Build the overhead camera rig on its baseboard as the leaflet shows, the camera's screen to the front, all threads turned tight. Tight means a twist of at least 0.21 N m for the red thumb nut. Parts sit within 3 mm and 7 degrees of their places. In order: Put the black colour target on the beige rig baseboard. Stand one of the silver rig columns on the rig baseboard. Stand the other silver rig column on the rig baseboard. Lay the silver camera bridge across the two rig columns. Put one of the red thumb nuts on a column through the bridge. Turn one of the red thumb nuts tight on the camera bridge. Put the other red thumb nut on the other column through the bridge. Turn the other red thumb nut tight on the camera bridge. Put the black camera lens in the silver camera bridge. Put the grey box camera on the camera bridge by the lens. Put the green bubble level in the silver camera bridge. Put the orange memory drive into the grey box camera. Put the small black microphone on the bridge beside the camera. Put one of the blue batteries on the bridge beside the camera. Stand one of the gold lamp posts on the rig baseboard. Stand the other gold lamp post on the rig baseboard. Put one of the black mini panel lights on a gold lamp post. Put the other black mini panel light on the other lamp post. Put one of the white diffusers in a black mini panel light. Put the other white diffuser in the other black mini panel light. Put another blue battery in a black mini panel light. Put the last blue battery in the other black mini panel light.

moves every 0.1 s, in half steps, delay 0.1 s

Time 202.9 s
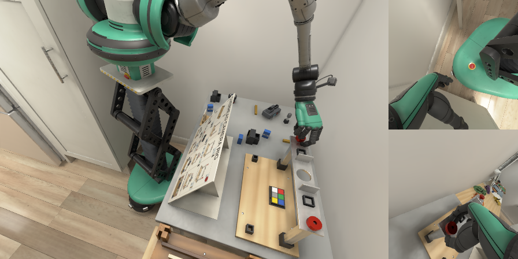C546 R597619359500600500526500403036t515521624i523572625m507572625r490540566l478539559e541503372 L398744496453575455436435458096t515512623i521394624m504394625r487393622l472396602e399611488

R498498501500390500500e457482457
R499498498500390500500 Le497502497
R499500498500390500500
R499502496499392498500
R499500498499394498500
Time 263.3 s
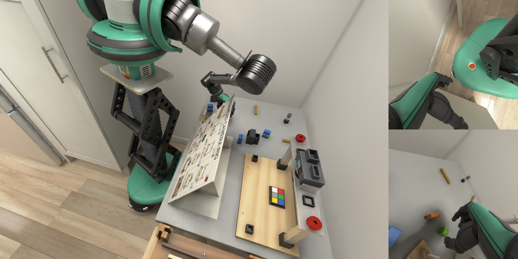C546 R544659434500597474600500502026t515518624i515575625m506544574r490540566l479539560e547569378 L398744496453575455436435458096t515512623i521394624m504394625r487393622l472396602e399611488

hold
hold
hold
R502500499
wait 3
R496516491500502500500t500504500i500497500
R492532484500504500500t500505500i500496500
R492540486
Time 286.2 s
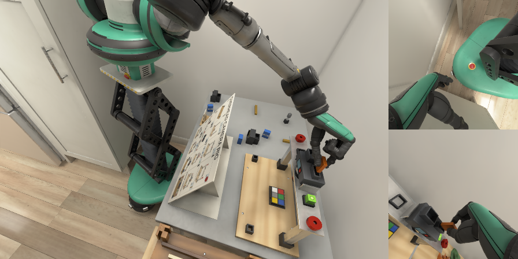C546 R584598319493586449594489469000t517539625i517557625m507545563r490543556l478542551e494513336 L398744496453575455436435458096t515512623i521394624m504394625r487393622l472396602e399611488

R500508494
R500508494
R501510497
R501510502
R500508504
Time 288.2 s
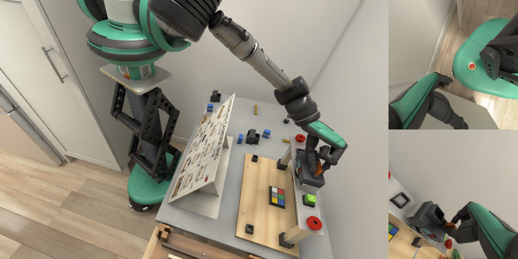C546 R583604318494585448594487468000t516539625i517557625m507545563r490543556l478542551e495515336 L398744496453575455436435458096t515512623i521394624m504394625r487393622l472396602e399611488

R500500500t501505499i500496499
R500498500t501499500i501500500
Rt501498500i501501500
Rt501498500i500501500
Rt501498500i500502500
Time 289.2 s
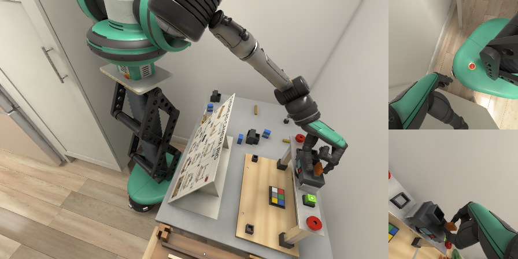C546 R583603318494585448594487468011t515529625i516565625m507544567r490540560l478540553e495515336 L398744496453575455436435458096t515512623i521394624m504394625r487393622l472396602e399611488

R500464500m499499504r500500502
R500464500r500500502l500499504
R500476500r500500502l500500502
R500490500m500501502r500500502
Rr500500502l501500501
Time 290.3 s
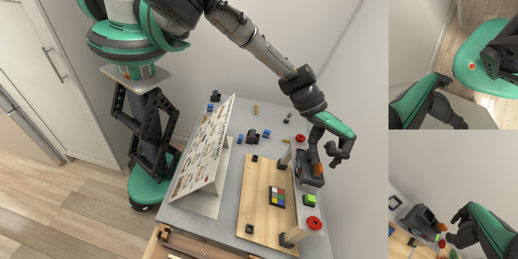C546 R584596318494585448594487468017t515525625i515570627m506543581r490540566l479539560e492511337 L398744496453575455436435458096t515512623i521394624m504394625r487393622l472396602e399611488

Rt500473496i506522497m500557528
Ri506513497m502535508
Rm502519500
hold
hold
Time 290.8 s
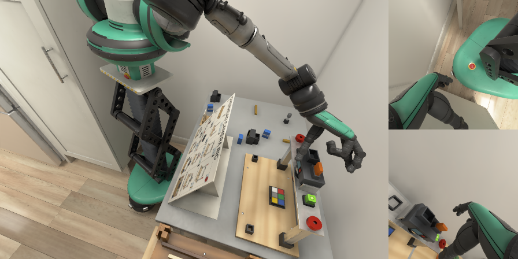C546 R584596318494585448594487468096t515488623i524606624m506602625r490540566l479539560e492511337 L398744496453575455436435458096t515512623i521394624m504394625r487393622l472396602e399611488

Rm500501500
hold
R501500502
R506500515502500499500
R513500533504500499500t500506501i500495501m500498500
R525502559508502499500t500513501i500489501m500493500
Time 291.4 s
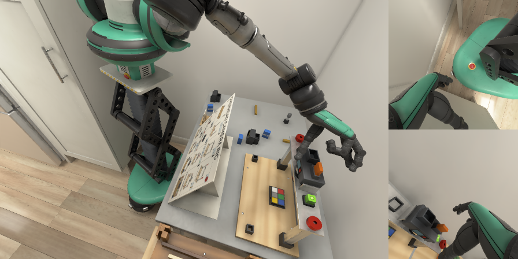C546 R585596321494586449594487468096t515489623i524605624m506606625r490540566l479539560e494512337 L398744496453575455436435458096t515512623i521394624m504394625r487393622l472396602e399611488

R534504579510502498500t500517501i500485501m500488500
R542504595512502497500t500514500i500487500m500488500
R544504601514504497500t500513500i500488500m500488500
R544504605514504499500t500514500i500488500m500488500
R544504605514502499500t500507500i500487500m500488500e561536508
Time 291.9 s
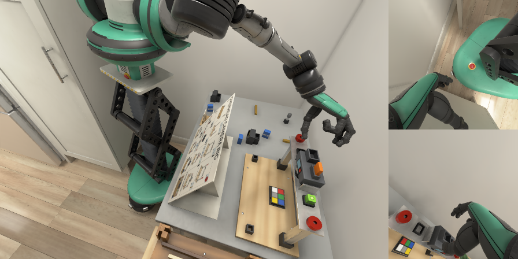C546 R594597342495590458593489464065t515509624i524586625m506591625r490540566l479539560e503515337 L398744496453575455436435458096t515512623i521394624m504394625r487393622l472396602e399611488

R544506605514502497500t500505500i500495500m500488500
R545506603514504497500t500503500i500495500m500495500
R542514602514504499500m500495500
R544520601514502497500t500499500i500499500m500499500
R542528602514502497500t501505500i499497500m500496500r500500499l500500499
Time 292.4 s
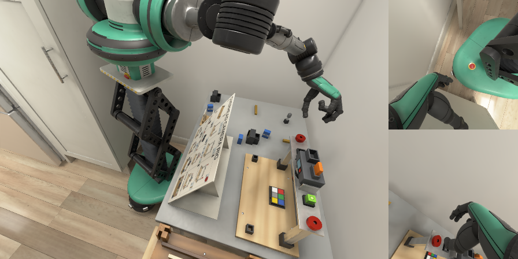C546 R606601371496595470591492460045t515517624i524576625m506577625r490540566l479539560e524526343 L398744496453575455436435458096t515512623i521394624m504394625r487393622l472396602e399611488

R541534598512502497500t500499500i500499500m500499500r500500501l500500499
R539544594512502497500t501506499i500496499m500497499r500500499
R539550592512502497500t500499500i500501500m500499500r500500501l500500501
R538556590512502497500l500500501
R537560589512502497500m500501501
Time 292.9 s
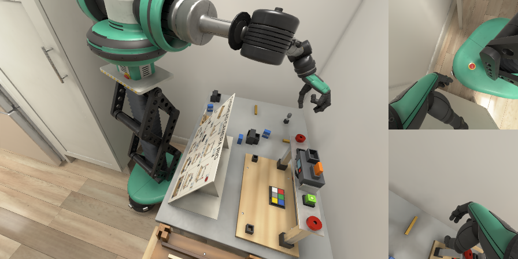C546 R615611393496598480590495458040t515520624i524574625m506575625r490540566l479539559e538534353 L398744496453575455436435458096t515512623i521394624m504394625r487393622l472396602e399611488

R536562585512502497500
R536562585512502497500
R536562585511502496500
R536562587513502495500
R536562585513502495500
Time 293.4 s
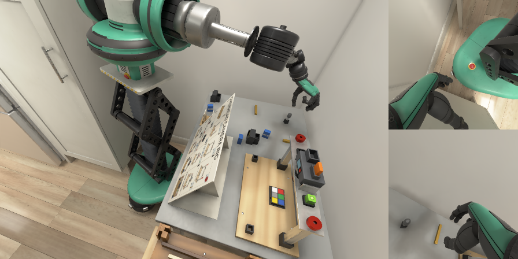C546 R624627416498599490589498455043t515518624i523575625m506576626r490540566l478539560e550546370 L398744496453575455436435458096t515512623i521394624m504394625r487393622l472396602e399611488

R535562583512502497500e525542585
R532562575509502496500
R528560564509502496500
R516558541
R511548522
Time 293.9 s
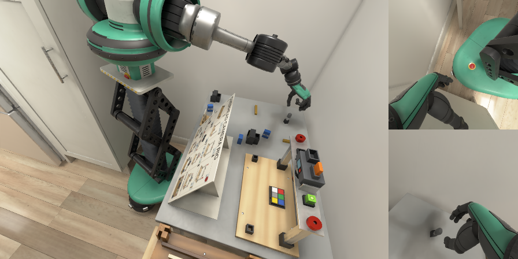C546 R632643436499600499588501453043t515518624i523575625m506576626r490540566l478539560e555558391 L398744496453575455436435458096t515512623i521394624m504394625r487393622l472396602e399611488

R505528507501500497500
hold
hold
R500500500
R500500500
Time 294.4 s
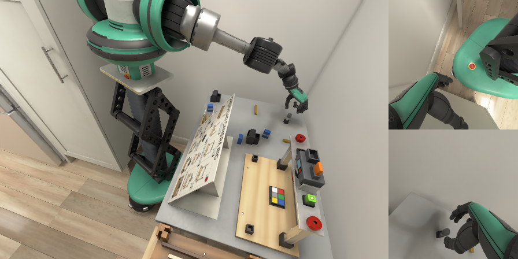C546 R633649437500600500588500453043t515518624i523575625m506576626r490540566l478539560e555562396 L398744496453575455436435458096t515512623i521394624m504394625r487393622l472396602e399611488

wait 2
R496510495500496500500
R494524491500492500500t500503500i500497500m500496499
R494532491t500505500i500495500m500494499
R496534495500496500500
R497532499t500504500i500495500m500496500
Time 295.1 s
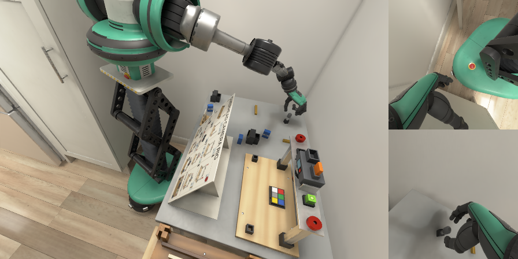C546 R632653436500600500590500456036t515521624i523572625m506571625r490540566l478539560e554564396 L398744496453575455436435458096t515512623i521394624m504394625r487393622l472396602e399611488

R497530499t500504500i500495500m500496500
R500518500i500495500m500496500
Rt500503500i500495500m500496500
Rt500504500i500495500m500496500
Ri500495500m500496500
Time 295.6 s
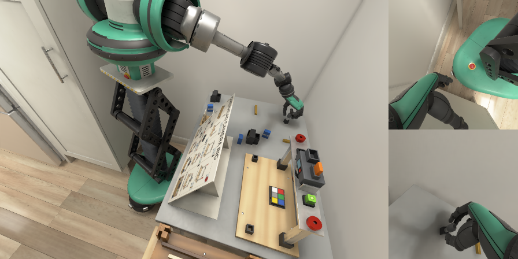C546 R632659436500600500590500457024t515526624i523565625m506566625r490540566l478539560e554566399 L398744496453575455436435458096t515512623i521394624m504394625r487393622l472396602e399611488

Rt500504500i500495500m500496500
Rt500504500i500495500m500496500
Rt500504500i500495500m500496500
Rt500499500i500499500m500496500
Rt500503499i500498499m500499500
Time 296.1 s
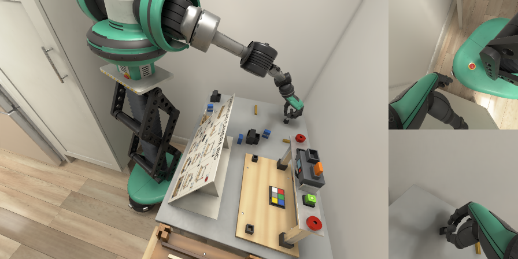C546 R632658436500600500590500457015t515530625i524559626m506561625r490540566l478539560e554566399 L398744496453575455436435458096t515512623i521394624m504394625r487393622l472396602e399611488

Rt501510497i499495498m500497498r500501498l501500498
Rt501517495i499493497m500496497r500500497l501500497
Rt501513497i499494498m500496498
R500496500m500495498r500500497l501500497
R500478500r500500497
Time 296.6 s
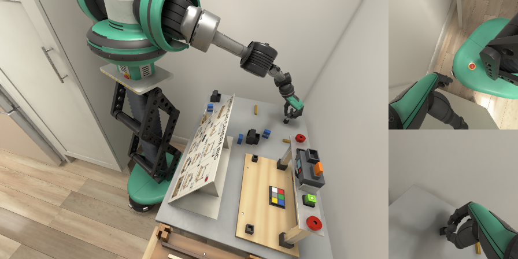C546 R632659436500600500590500457012t515532624i524558625m506560625r490540564l479539557e554566399 L398744496453575455436435458096t515512623i521394624m504394625r487393622l472396602e399611488

R501458497l501500498
R501440487500502500500r500500497l500500498
R502432473
R505424453501506502500i498493498m499494498r500501497l500500498e503450443
R507418435501508502500t501513496m499493497r500501497l500501498
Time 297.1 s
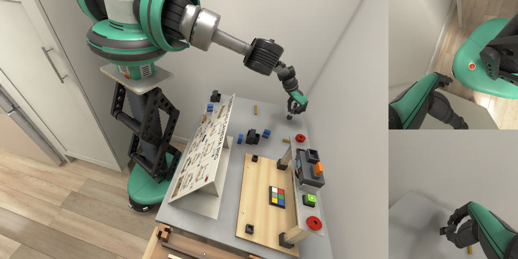C546 R632648433500600500590500456012t515532624i524558625m507560625r490540560l479539554e555560391 L398744496453575455436435458096t515512623i521394624m504394625r487393622l472396602e399611488

R507414426500508500500t502515495i498492497
R507412424500508500500t502516495i499491497m500492497r500501498
R507412426501508502500l500501499
R507414426501508502500r500501499
R508414428500508500500
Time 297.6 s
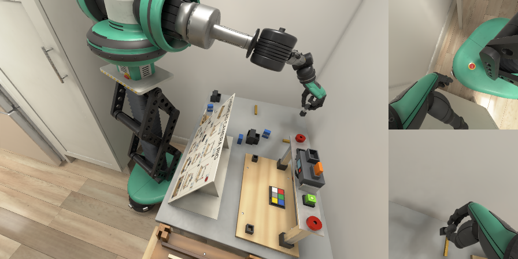C546 R634626416500600500587500450012t516532624i524557625m506560625r490541557l479540552e552548374 L398744496453575455436435458096t515512623i521394624m504394625r487393622l472396602e399611488

R507414424498510501500
R502416424499510503500r499501499l500501499
R496420420501510502500
R483430414500510500500
R469440411500510500500
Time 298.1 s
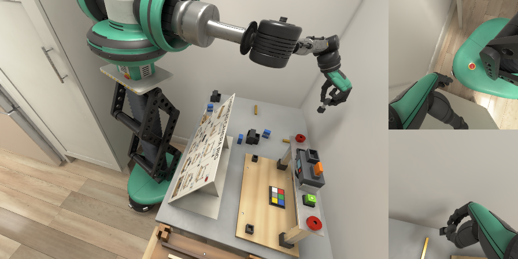C546 R635603394500600500582500443012t516532624i525557625m506560625r490542556l478542551e543538359 L398744496453575455436435458096t515512623i521394624m504394625r487393622l472396602e399611488

R452456411500510500500
R439472412500510500500e435470440
R429488414500510500500
R423498419501510502500
R419504420499510503500
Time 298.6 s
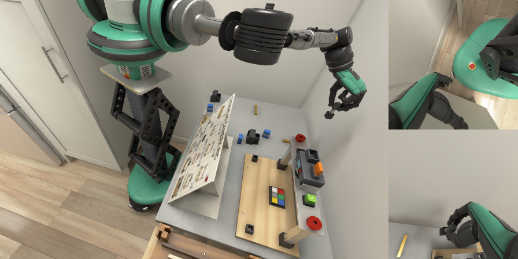C546 R623595374501600500577499436012t516532624i525557625m506560625r490542556l478542551e530531347 L398744496453575455436435458096t515512623i521394624m504394625r487393622l472396602e399611487

R418506423501512502500
R418508423501510502500e418476466
R420510422501510502500e417480470
R427518430500508500500e427486479
R440528442500508500500
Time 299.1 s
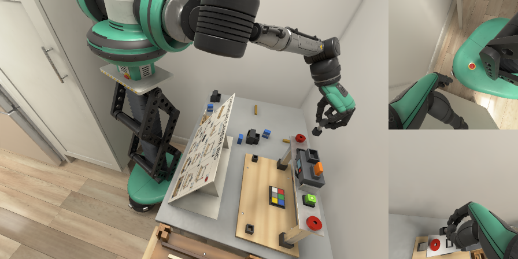C546 R600597352500600500570500429012t516532624i525557625m506560625r490542556l478542551e505523336 L398744496453575455436435458096t515512623i521394624m504394625r487393622l472396602e399611488

R462538463
R480538482499502503500
R493524494
hold
hold
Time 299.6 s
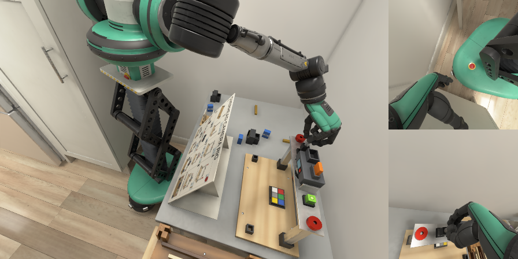C546 R593604345500600500568500427012t516532624i525557625m506560625r490542556l478542551e502523335 L398744496453575455436435458096t515512623i521394624m504394625r487393622l472396602e398611487

hold
R500500500
hold
hold
hold
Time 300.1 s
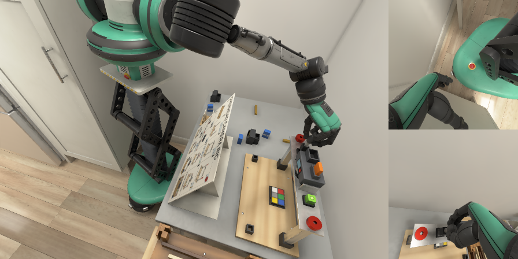C546 R593604345499600500568500427012t516532624i525557625m506560625r490542556l478542551e502523335 L398744496453575455436435458096t515512623i521394624m504394625r487393622l472396602e398611487

hold
R501504504496500501500
R503512507491500504500
R504514505
R503512501
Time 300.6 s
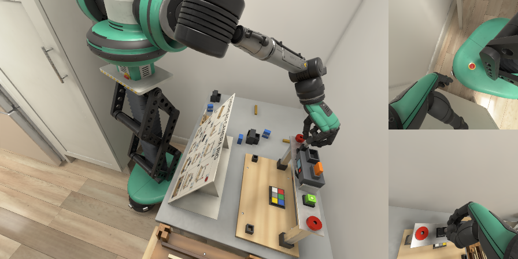C546 R593606346498600496568499427012t516532624i525557625m506560625r490542556l478542551e504523335 L398744496453575455436435458096t515512623i521394624m504394625r487393622l472396602e398611487

R501510497
R497512499
R498514501
R499514503
R501510502
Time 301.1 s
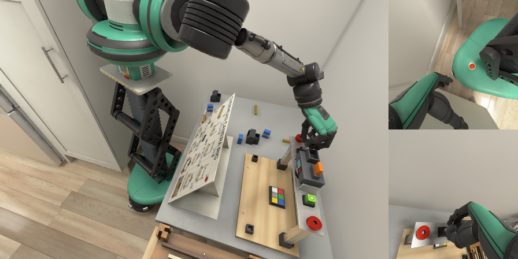C546 R593609345498600496568498427012t516532624i525557625m506560625r490542556l478542551e506523336 L398744496453575455436435458096t515512623i521394624m504394625r487393622l472396602e398611487

hold
Rt503516495i497492497m499492496r500501500
hold
hold
R500502500t502508498i499496499m500496499
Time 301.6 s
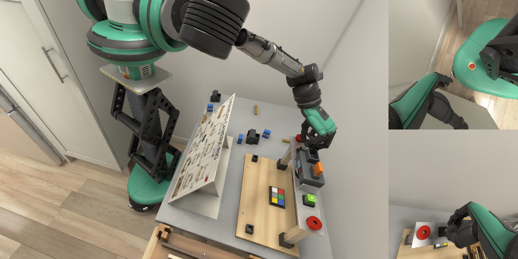C546 R593609345498600496568498427011t515532624i523557625m506559625r490543556l478542551e506523336 L398744496453575455436435458096t515512623i521394624m504394625r487393622l472396602e398611487

Rt501500500i501500500m501500500r500499500
Rt500499500i501501500m501501500
R500502500t500498500i501501500m500502500
Rt500498500i500502500m500502500
Rt500498500i500503500m500503500
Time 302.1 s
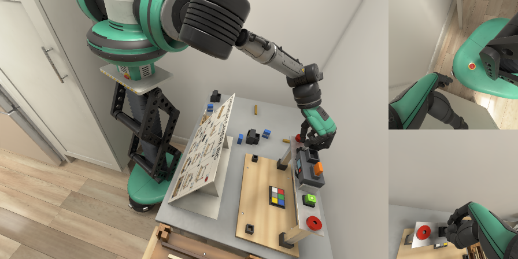C546 R593610345498600496568498427016t516530624i524559626m506561625r490542556l478542551e506523336 L398744496453575455436435458096t515512623i521394624m504394625r487393622l472396602e398611487

Rt500493500i500510500m500507500r500499504l500499503
R498494501t499495500m500507500r500499503
R500478500r500499507l501498506
R501462502498496501500t500501500i499502500m500501500r500499505l501499503
R508464516498486501500t500496500i499506500m500505500r500499503l501498504
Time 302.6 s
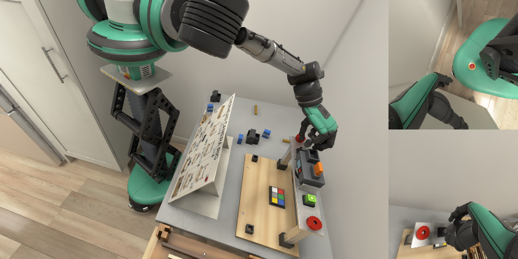C546 R593607345498600496568498427030t515524624i524569626m506569625r490541561l478540555e505523336 L398744496453575455436435458096t515512623i521394624m504394625r487393622l472396602e398611487

R517476528496474500500t500494500i499506500m500506500r500500502l501499503
R524494538496466500500i500506500r500500502
R528504543496460500500m500503500l500500502e512506502
R528508543494458500500r500500502e513508501
R528508543494460500500
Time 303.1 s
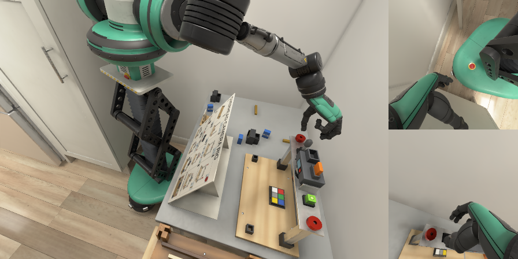C546 R598604353499600492585496448042t515519624i524575626m506575625r490540565l479539559e506522336 L398744496453575455436435458096t515512623i521394624m504394625r487393622l472396602e398611487

R528508543495460498500
R526508544495460498500
R525508542496460500500
R526510544496460500500
R522514545496458500500
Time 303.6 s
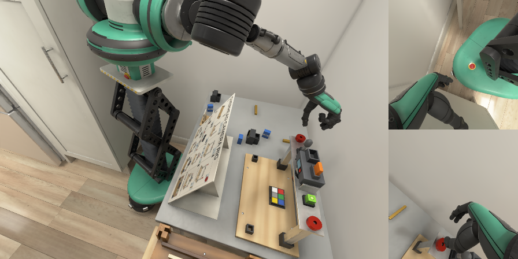C546 R605606364503599487598494481042t515518624i524576626m506575625r490540566l479539559e511523337 L398744496453575455436435458096t515512623i521394624m504394625r487393622l472396602e399611488

R516520545493458498500
R510526546495460498500
R502532549496460500500
R496538549496460500500
R491544553496460500500
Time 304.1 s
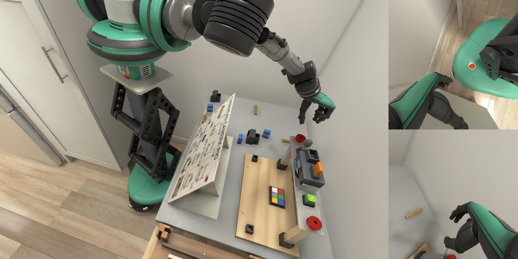C546 R608613376509598484598494518042t515518624i524576626m506575625r490540566l479539559e517524340 L398744496453575455436435458096t515512623i521394624m504394625r487393622l472396602e399611488

R485552553496460500500
R481556555494460500500
R476560555494460500500
R475560555496460500500
R475562555496458500500
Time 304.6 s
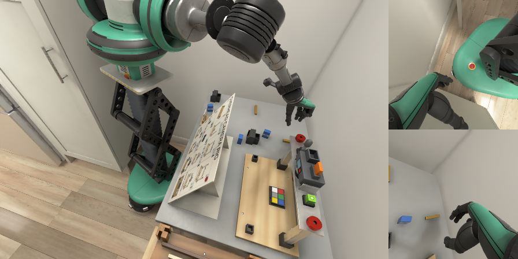C546 R603628391515598484584496555042t515518624i524576626m506575625r490540566l479539559e525529343 L398744496453575455436435458096t515512623i521394624m504394625r487393622l472396602e399611488

R476562555496458500500
R475562555496460500500
R476562555496460500500
R478566552494462500500
R481568544496466500500
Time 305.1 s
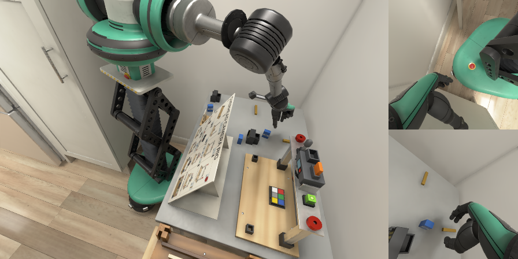C546 R598643404520597486561498579042t515518624i524576626m506575625r490540566l479539559e532535348 L398744496453575455436435458096t515512623i521394624m504394625r487393622l472396602e399611488

R487560531497478499500
R491548516500488500500
R496526506500496500500
R498508501
R499500498
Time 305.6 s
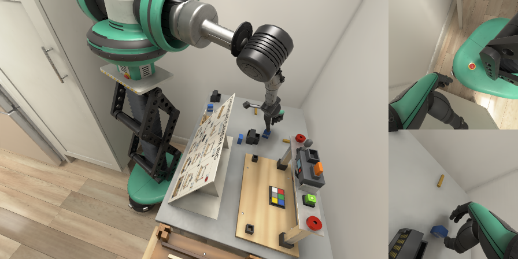C546 R595655410523597487549500587042t515518624i524576626m506575625r490540566l479539559e538543353 L398744496453575455436435458096t515512623i521394624m504394625r487393622l472396602e399611488

hold
hold
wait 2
R496510495
R494522491500502500500t500503500i500496500m500497500
R497530493t500505500i500494500m500495500
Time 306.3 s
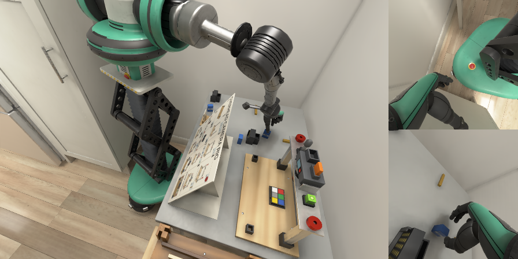C546 R595656409522597487550500587042t515518624i524576626m506575625r490540566l479539559e538544353 L398744496453575455436435458096t515512623i521394624m504394625r487393622l472396602e399611488

R498532494t500505500i500494500
R499532496t500505500i500494500m500495500
R498528501t500504500i500494500m500495500
R499516503t500504500i500494500m500495500
Rt500504500i500493500m500495500
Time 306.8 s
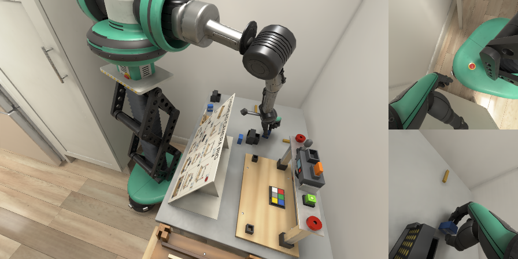C546 R594664408522597487550500586026t515526624i524565626m506567625r490540566l479539559e544545360 L398744496453575455436435458096t515512623i521394624m504394625r487393622l472396602e399611488

R500500500t500504500i500493500m500495500
Rt500504500i500493499m500495500
Rt500505500i500497499m500495500
Rt500499500i500499499m500495500
Rt500504499i499497499m500499499
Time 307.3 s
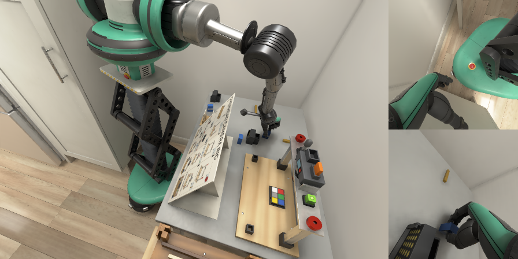C546 R594664408523597487550500586018t515528625i524560626m506561626r490540566l479539559e544545361 L398744496453575455436435458096t515512623i521394624m504394625r487393622l472396602e399611488

Rt501512497i499493498m500496498r500500498l500501499
Rt502521494i498490497m499494496r500500497l501500497
Rt502522493i498489497m499492496
Ri498489496m499491496r500500497l501501497
Ri498488496r500500497l501501497
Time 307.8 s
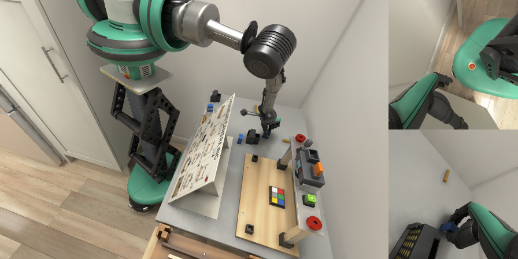C546 R594664408522597487550500586015t514530624i524559626m506561625r490540563l479539557e544545360 L398744496453575455436435458096t515512623i521394624m504394625r487393622l472396602e399611488

R500496500
R500480500r500500497l500500498
R501460497500502500500
R509442486500506500500t503521493r500501497l500500498
R519434467500512500500
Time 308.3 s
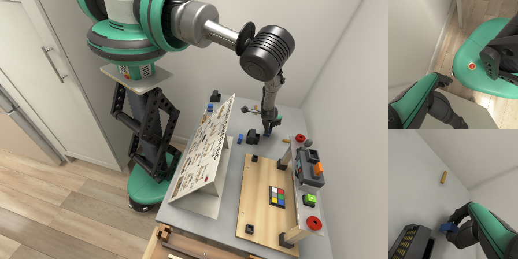C546 R595659408522597487551500586015t514530624i524558626m506560625r490540559l479540554e541544356 L398744496453575455436435458096t515512623i521394624m504394625r487393622l472396602e399611488

R535430447500518500500
R547428434500526500500r499501498l500501499
R552430426500530500500
R551430424500530500500
R553430421500530500500
